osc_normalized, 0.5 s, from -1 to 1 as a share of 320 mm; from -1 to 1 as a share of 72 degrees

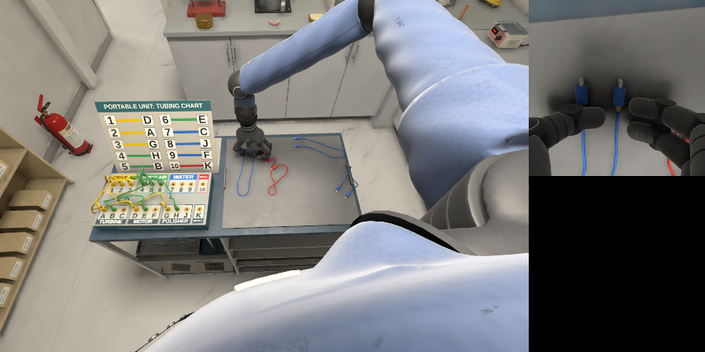R 719 -267 19, -5 -6 -100, -54 -84 7, 24, tips 0 -24 158, 15 23 160, -15 23 160. Base. Head -25 58. Camera 121 -36 899, 47 -22 -85, -43 -90 0

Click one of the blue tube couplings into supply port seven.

[-0.001, -0.001, -0.021, 0.000, 0.000, 0.000, 0.67, 0.000, 0.000, 0.000, 0.000, 0.000, 0.000, 0.000, 0.000, 0.000, 0.000, 0.000, 0.000, 0.000, 0.000]
